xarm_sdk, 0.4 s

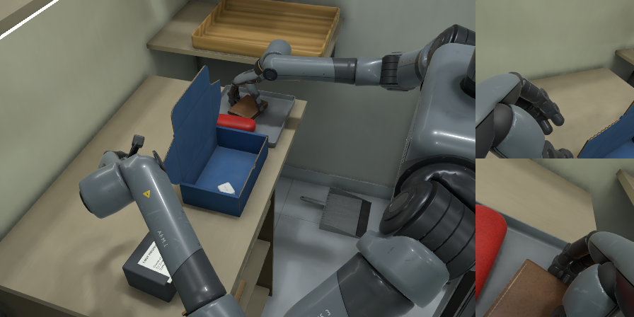R 639 -446 24, 1 12 -99, 99 -15 -1, 85, tips 18 -20 119, 27 83 126, 6 79 127, -16 89 121. L 620 111 246, -16 -72 -68, -99 16 6, 28, tips 17 -24 124, 26 -69 125, 6 -69 124, -15 -70 121. Base. Camera 145 615 880, 32 -65 -68, -91 -41 -4
right.set_servo_cartesian([639.1, -445.5, 24.3, -179.5, -6.9, 81.2])
right.set_gripper_position(749)
right.move_thumb(17.9, -20.1, 119.0)
right.move_index(26.8, 82.6, 125.7)
right.move_middle(5.6, 79.3, 126.7)
right.move_ring(-16.4, 89.3, 120.9)
left.set_servo_cartesian([620.2, 111.1, 246.3, 174.8, -46.9, -95.4])
left.set_gripper_position(251)
left.move_thumb(16.9, -24.2, 123.7)
left.move_index(25.5, -69.3, 124.9)
left.move_middle(5.6, -68.7, 124.5)
left.move_ring(-14.6, -69.6, 121.1)
base.move(0.0, 0.0, 0.0)

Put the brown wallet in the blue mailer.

right.set_servo_cartesian([635.3, -443.1, 44.9, -179.4, -7.0, 81.5])
right.set_gripper_position(614)
right.move_thumb(13.8, -10.2, 120.9)
right.move_index(27.4, 82.1, 125.7)
right.move_middle(5.6, 63.7, 123.1)
right.move_ring(-16.2, 85.5, 120.9)
left.set_servo_cartesian([621.0, 110.7, 245.9, 174.7, -46.8, -95.3])
left.set_gripper_position(247)
left.move_thumb(17.0, -24.2, 123.7)
left.move_index(25.1, -69.6, 124.7)
left.move_middle(5.6, -68.2, 123.7)
left.move_ring(-15.0, -70.0, 121.2)
